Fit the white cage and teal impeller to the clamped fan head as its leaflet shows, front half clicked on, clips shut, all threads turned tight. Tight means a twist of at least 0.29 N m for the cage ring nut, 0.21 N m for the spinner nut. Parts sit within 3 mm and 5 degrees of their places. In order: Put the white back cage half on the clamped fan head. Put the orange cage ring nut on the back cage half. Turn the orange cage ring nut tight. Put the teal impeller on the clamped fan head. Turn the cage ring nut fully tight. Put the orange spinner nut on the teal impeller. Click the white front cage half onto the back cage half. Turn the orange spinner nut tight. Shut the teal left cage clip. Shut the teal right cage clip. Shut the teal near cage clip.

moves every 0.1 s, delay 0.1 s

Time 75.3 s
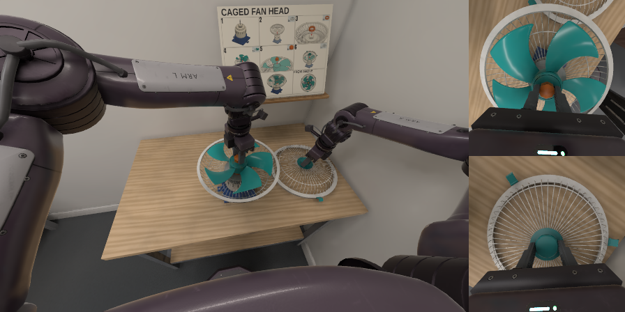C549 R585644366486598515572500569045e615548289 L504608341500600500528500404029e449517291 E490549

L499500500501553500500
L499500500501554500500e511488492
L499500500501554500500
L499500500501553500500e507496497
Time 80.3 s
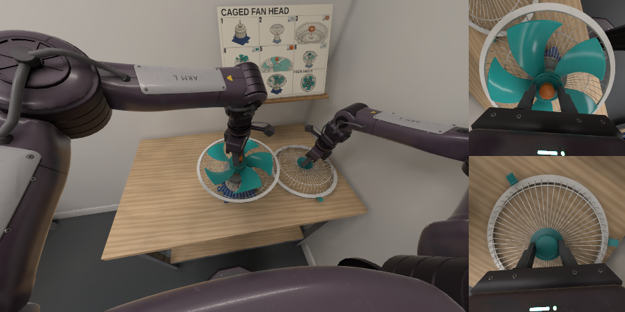C549 R585644366486598515572500570045e615548289 L504609341500600500485500401044e448521293 E490549

L499499498500448500500e504503501
L499500499500449499500e503501500
L499499499500449499500e502502501
L498499498500448500500e503502501
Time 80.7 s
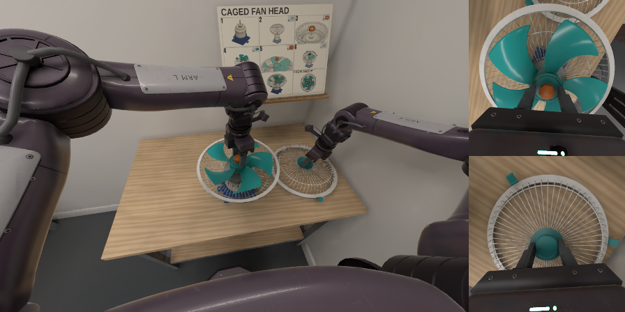C549 R585644366486598515572500570045e615547289 L504609341500600500560500420044e448521293 E490549

L499499498500448500500
L499500498500452500460e503504501
L498500498500468500460
L499499498500486500460
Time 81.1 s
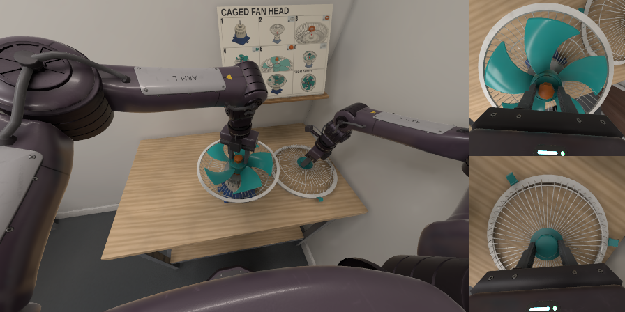C549 R585644366486598515572500570045e615548289 L504609341500600500598500480044e448522293 E490549

hold
L499499499500499499465
hold
hold
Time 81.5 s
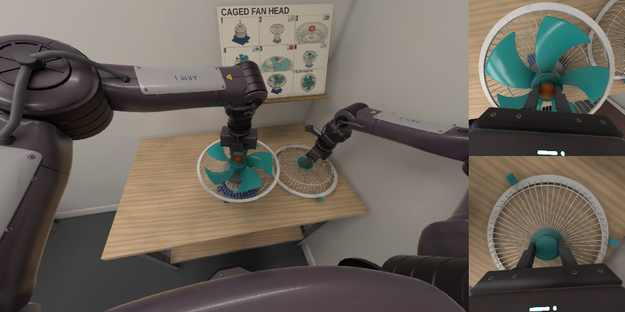C549 R585644366486598515572500570045e615548289 L504609341500600500599500487029e447523294 E490549

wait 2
L500499499500522500500e507494497
L500499499500544500500
L500499499501552500500
L500499499501552500500e509487493
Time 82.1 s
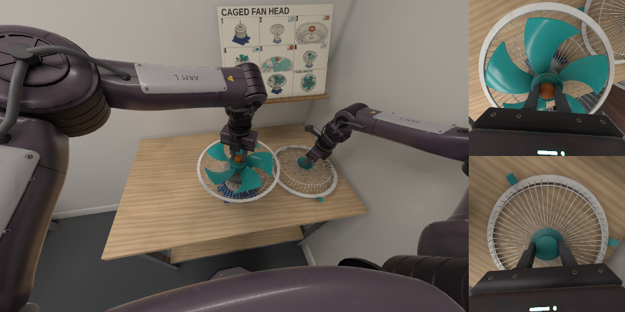C549 R585644366486598515572500569045e615548289 L504609341500600500585500448029e449519292 E490549

L500499499500552500500
L500499499500552500500
L500499499501552500500
L500499499501551500500
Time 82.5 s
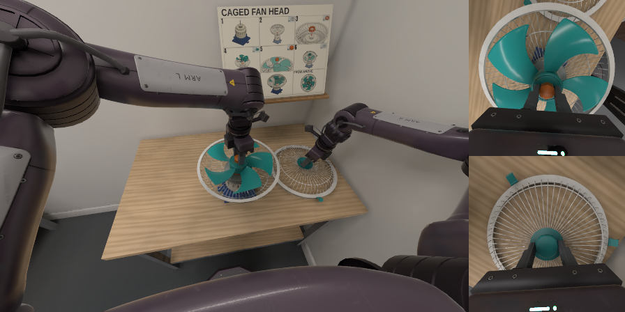C549 R585645366486598515572500569045e615548289 L504609341500600500522500403029e452513289 E490549

L500499499500551500500e507497497
L500499499501551500500e503502501
L500499499501551500500e502502501
L500499499501552500500e503502501
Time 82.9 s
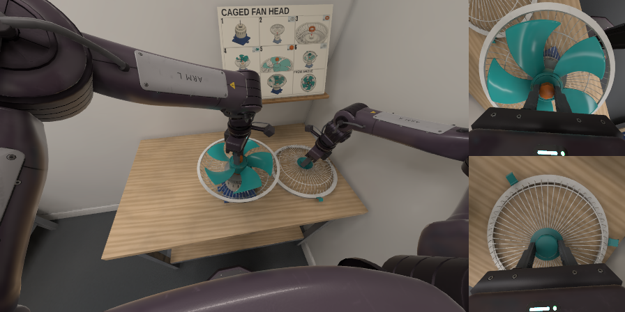C549 R585645366486598515572500570045e615548289 L504609341500600500447500415029e453512288 E490549

L500499499501552500500e503502501
L501499499500551500500e503503501
L501499499500551500500e503503501
L501499499501552500500e502502501
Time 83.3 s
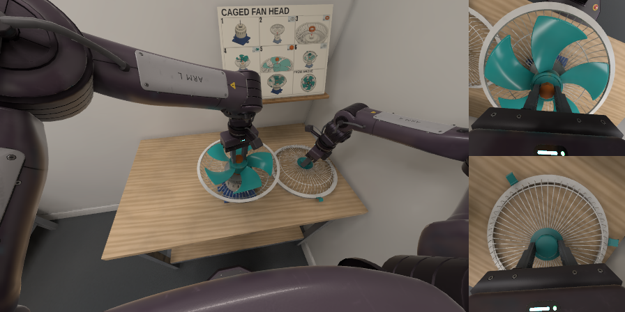C549 R585644366486598515572500570045e615548289 L504609341500600500403500478029e453512288 E490549

L501499499501552499500e502501500
L501499499500551500500e502502501
L501499499500551500500e502503502
L501499498500552500500e502502501
